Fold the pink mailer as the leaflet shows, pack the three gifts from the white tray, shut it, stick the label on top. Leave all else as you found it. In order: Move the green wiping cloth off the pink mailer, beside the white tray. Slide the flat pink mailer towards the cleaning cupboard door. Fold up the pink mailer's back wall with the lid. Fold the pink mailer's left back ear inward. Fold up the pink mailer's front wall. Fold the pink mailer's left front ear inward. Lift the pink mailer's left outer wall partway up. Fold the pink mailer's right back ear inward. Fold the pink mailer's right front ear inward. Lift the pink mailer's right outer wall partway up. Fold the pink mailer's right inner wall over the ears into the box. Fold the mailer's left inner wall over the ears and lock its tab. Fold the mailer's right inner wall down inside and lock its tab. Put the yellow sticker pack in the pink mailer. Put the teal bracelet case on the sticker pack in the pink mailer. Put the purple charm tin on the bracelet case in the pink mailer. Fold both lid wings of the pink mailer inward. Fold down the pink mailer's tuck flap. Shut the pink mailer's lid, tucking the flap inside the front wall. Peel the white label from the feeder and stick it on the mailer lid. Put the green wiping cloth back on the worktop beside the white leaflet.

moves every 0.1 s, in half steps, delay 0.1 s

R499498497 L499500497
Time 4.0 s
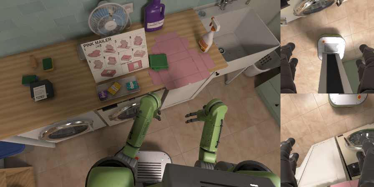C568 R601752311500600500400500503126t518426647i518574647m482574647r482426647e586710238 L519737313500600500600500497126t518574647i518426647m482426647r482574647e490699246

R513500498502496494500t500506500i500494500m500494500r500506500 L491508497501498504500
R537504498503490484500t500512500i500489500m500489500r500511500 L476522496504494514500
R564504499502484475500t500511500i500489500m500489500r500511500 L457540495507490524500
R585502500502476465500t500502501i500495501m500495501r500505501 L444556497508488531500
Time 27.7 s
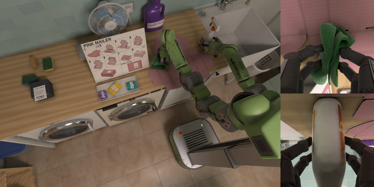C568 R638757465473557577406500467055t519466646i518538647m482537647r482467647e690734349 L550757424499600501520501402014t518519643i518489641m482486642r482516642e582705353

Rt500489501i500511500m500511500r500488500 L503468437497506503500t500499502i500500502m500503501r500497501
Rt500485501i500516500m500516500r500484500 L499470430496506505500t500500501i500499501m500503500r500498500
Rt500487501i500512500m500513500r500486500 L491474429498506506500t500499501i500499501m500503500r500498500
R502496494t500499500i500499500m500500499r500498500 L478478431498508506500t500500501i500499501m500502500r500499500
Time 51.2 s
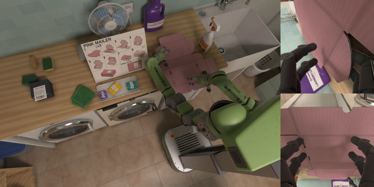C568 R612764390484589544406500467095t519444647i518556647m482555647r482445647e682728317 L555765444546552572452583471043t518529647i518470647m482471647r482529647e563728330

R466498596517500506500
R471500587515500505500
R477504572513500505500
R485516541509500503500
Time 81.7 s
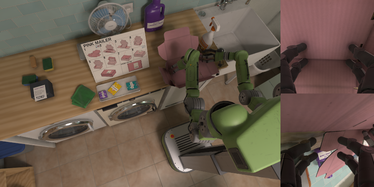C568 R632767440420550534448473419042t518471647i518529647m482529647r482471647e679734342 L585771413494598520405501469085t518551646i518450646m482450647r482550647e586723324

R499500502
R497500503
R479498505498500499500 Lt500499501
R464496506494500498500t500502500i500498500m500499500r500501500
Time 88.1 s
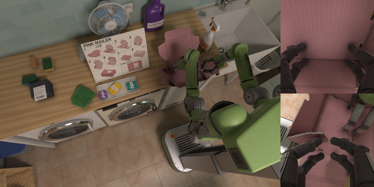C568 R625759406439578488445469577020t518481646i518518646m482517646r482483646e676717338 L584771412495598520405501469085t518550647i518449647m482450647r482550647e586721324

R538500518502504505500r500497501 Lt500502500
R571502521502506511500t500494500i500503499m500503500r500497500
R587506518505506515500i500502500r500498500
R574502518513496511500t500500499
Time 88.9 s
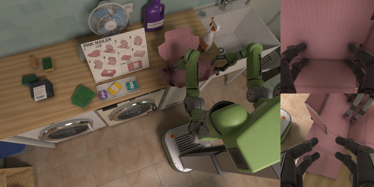C568 R647758413431572495443450565034t518475646i518525647m482525646r482475646e681718340 L584771412495598520405501469085t518550646i518450646m482450647r482550647e586722324

R531492515527476501500 Lt500502501
R525500507525476500500
R520508497525476500500
R518514491525476500500
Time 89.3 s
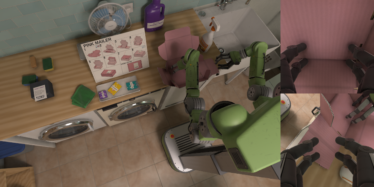C568 R653757415430572497434438543033t518476647i518525647m482525646r482475646e682718342 L584771413494598520405501469085t518550647i518450646m482450647r482550647e586721324

R517516489525476500500
R517518489527476503500 Li500492500
R517518489527476503500
R517516489525476500500 Lt500502500
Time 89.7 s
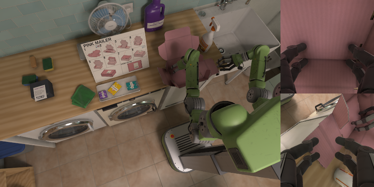C568 R657760412430571498430431516033t518476647i518525647m482525646r482475646e683722339 L584771412494598520405501469085t518550647i518450646m482450647r482550647e586721324

R519516490526476499500
R516516491525476500500
R517518489525476500500 Li500492501
R517518489525476500500
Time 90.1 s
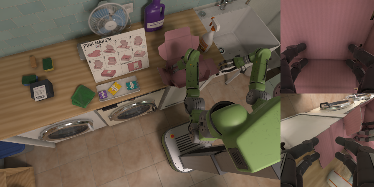C568 R662763410429571500430430489033t518476647i518525647m482525646r482475646e683725337 L584771413494598520405501469085t518550647i518449646m482450647r482550647e586721324

R517518489525476500500
R516516491525478500500
R516518491523480500500
R510530495515486499500
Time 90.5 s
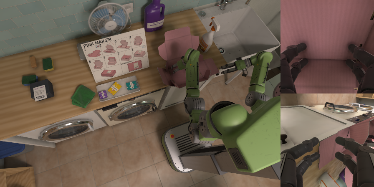C568 R665767407429570501434434464033t518476647i518525647m482525646r482475646e684728335 L584771412494598520405501469085t518550647i518450646m482450647r482550647e586722324

R503538499
R500526500
R499510502500500500500
hold
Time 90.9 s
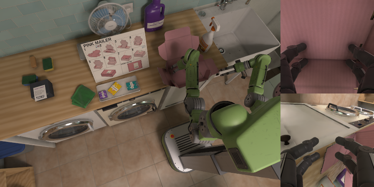C568 R667773406429570501436436458033t518476647i518525647m482525646r482475646e684731334 L584771413494598520405501469085t518550647i518450646m482450647r482550647e586722324

hold
R493514502
R484526503 Lt500503500
R471520498500498500500
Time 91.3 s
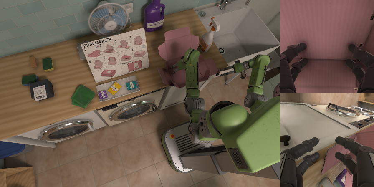C568 R666775406429570501436436458033t518476647i518525647m482525646r482475646e684731334 L584771412494598520405501469085t518550647i518450646m482450647r482550647e586722324

R462508493
R462502489
R465496490 Lt500502500
R479478495 Li500491501
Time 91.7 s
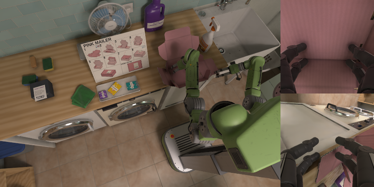C568 R658777405429570501436436457033t518476647i518525647m482525646r482475646e682733331 L584771413495598520405501469085t518551646i518450647m482450647r482550647e586722324

R490458499
R491446501498500499500
R485442505
R477444517498500495500r500501500 Li500491500
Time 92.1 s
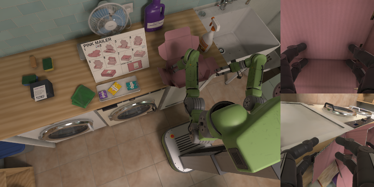C568 R656767404429571501436436458033t518476647i518525647m482525646r482474647e681731330 L584771412495598520405501469085t518550646i518450647m482450647r482550647e586722324

R470448532498502493500
R459452549499502491500r500502500
R452456559498504489500r500503500
R445456555498504487500 Lt500503501
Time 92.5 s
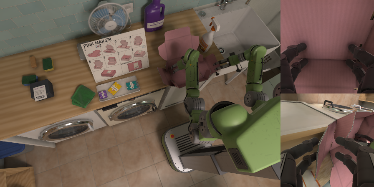C568 R648756412434575501431440459033t518476647i518525647m482525646r482474647e681726336 L584771412495598520405501469085t518550646i518450647m482450647r482550647e586722324

R439456542500504487500
R430456518503504486500r500504499
R425458495503504484500
R420464480505504487500
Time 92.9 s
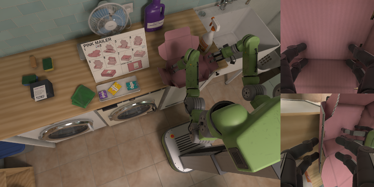C568 R635747418443582503424448461033t518476647i518525647m482525646r482475647e677721345 L584771413494598520405501469085t518551647i518450647m482450647r482550647e586721324

R418474475503502491500 Li500490500
R426486476502500494500
R435496481
R448504486500500500500 Lt500503500
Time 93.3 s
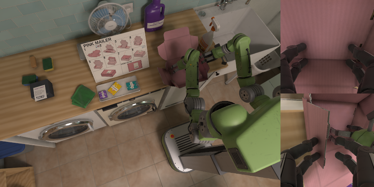C568 R619742413449586505420454462034t518474647i518525647m482525646r482476646e672720343 L584771412494598520405501469085t518550647i518449646m482450647r482550647e586721324

R462504489r500501500
R497502501r500499500
R538504513499500504500t501503499r500498500 L499528496
R570508525497498508500 L499514496t500503500
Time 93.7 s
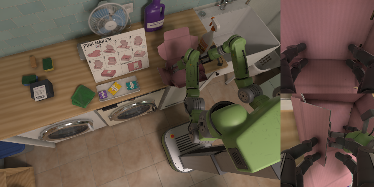C568 R615742412448585505420454462034t518475647i518525647m482525646r482477646e670720343 L584771412494598520405501469085t518550647i518449646m482450647r482550647e586721324

R587516531496496511500t501499500i500503500m500503500r500496500 L499498496t500499500i500498501m500503500r500498500
R591532530497496514500t500496500i500504500m500504500r500495500e517498506 L498476495497502501500t500492500i500508500m500509500r500492500e499502502
R583542523497496516500t500495500 L497450497498506499500t500487500m500512500r500488500
R563538514499498515500t499497500 L493424495496510494500i500510500m500512500r500488500
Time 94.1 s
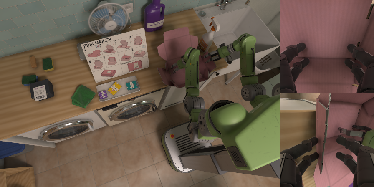C568 R633747419441580502426446461038t519473646i518527647m482527646r482473646e676720344 L584768412495598518405500470079t518546647i518451647m482455647r482546647e586722324

R542528506501498509500 L486412493492514493500t500494500i500511500m500512500r500488500
R519518500 L470414496491520490500i500512500m500512500r500488500
R504506499500500500500 L453430500489522488500t500493500i500512500m500512500r500488500
R498500499 L437456503490524486500t500488500i500512500m500512500r500488500
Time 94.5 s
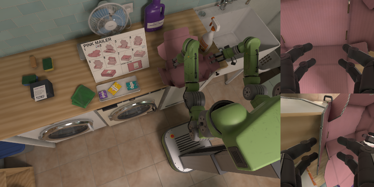C568 R640753420436576500430441460041t518472646i518528647m482528646r482471646e679722345 L580750412503599513402505482058t518538647i518464647m482469647r482531647e583713329

L426478506490524486500t500488500i500512500m500505500r500494500
L421488506490522486500t500489500i500506500m500505500r500495500
L423492507493522485500i500506500
L433500504495520485500t500493498i500510497m500510497r500490497
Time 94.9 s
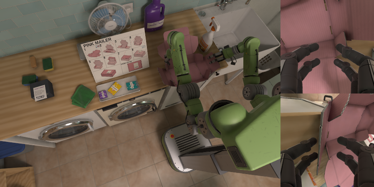C568 R640753420436577500430441460041t518472646i518529647m482529646r482471646e679722345 L564745413515599504401515498032t518523647i518475647m482478647r482522647e574704337

L446510502495518490500t500484493i500526490m500524490r500476490
L472524501498512495500t500501500i500501500m500499500r500501500
L496532499t500505502i500493503
L505522498500500500500m500487505
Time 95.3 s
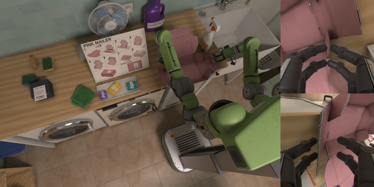C568 R640753420436577500430441460041t518472646i518529647m482529646r482471646e679722345 L555749414523597499403523509012t518516645i518488644m482489643r482511643e566700343

hold
L501500496
hold
hold
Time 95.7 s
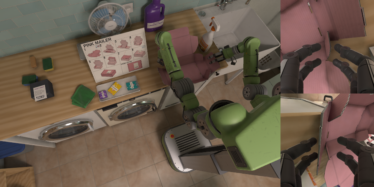C568 R640753420436577500430441460041t518472646i518529647m482529646r482471646e679722345 L556751414523597499403523509025t518521647i518480647m482480646r482520646e566702343

hold
L501498496
R501498496 L502496494
hold
hold
